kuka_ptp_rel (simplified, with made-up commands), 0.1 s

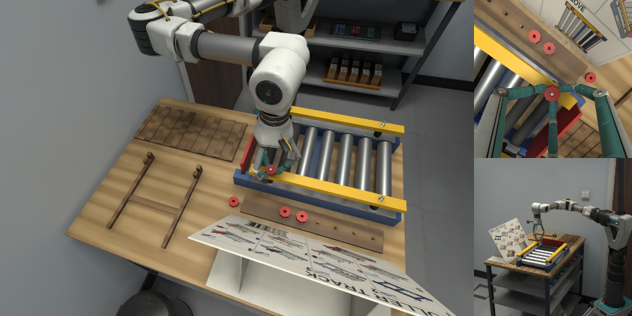R joints 41 94 -29 114 95 -94 164, 437 -552 113, 0 0 -100, -79 -61 0, 25, tips 0 -20 199, 15 9 199, -16 10 199. Torso joints 263. Base. Camera 669 -818 683, -47 33 -82, 65 75 -7

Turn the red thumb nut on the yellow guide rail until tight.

PTP_REL {A1 0.00, A2 -0.02, A3 0.01, A4 -0.01, A5 -0.01, A6 -0.02, A7 -3.04}
GRIP(12.0)
SET_thumb({thumb_x 0.0, thumb_y -5.1, thumb_z 1.0})
SET_index({index_x 5.1, index_y 2.1, index_z 1.0})
SET_middle({middle_x -5.0, middle_y 4.1, middle_z 1.0})
